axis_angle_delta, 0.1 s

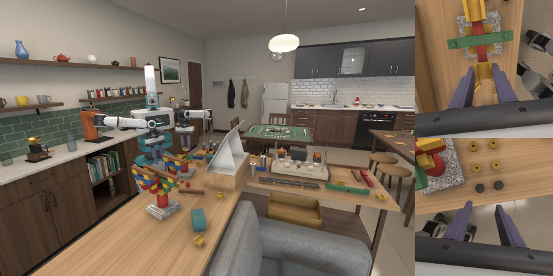R 434 -129 139, 20 5 -98, 24 -97 0, 46. L 446 76 186, 0 0 -100, -78 -62 0, 33. Base. Camera 1659 -597 660, -78 56 -28, 59 81 -3

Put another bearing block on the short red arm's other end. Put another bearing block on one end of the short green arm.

right position: 0.0 0.0 0.0
left position: 0.2 -0.3 -0.4; rotation: -0.32 -0.95 0.03 0.2; gripper: 2.1
base: 0.0 0.0 0.0
